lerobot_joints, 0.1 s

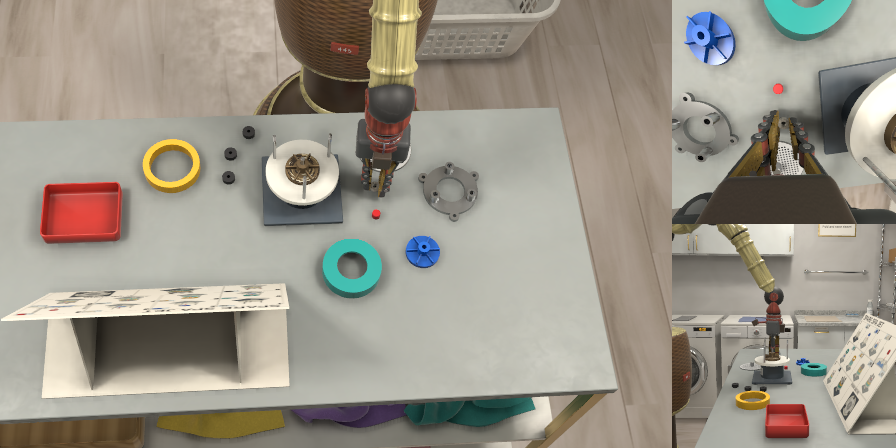R joints -11 18 39 92 0 31 6, 553 106 35, -1 0 -100, 9 -100 0, 15. Torso joints 260. Base. Camera 1419 79 1522, -46 -2 -89, -14 99 5
{"j1.pos": -11.4, "j2.pos": 18.4, "j3.pos": 38.9, "j4.pos": 91.8, "j5.pos": 0.1, "j6.pos": 30.9, "j7.pos": 6.4, "grip.pos": 11, "t1.pos": 260.4, "forward.pos": 0.0, "left.pos": 0.0, "turn_left.pos": 0.0}

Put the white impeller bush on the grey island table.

{"j1.pos": -11.2, "j2.pos": 19.5, "j3.pos": 39.6, "j4.pos": 91.4, "j5.pos": 0.2, "j6.pos": 29.3, "j7.pos": 6.1, "grip.pos": 6, "t1.pos": 260.4, "forward.pos": 0.0, "left.pos": 0.0, "turn_left.pos": 0.0}
